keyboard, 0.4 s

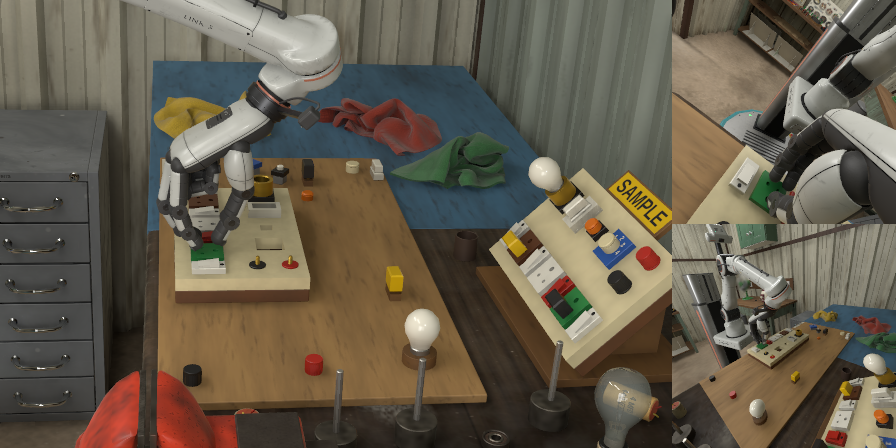R -142 669 1429, -1 100 0, -98 -1 -19, 11, tips 22 51 175, 33 83 177, 9 83 177, -14 57 87, -30 57 78. Base. Camera 755, 2 41 91, 100 -6 0

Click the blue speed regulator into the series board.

> d2 r24 w53 q31 z48 thumb -1 -15 1 index 0 16 0 middle 0 16 0 ring 0 0 4 little -1 -1 2
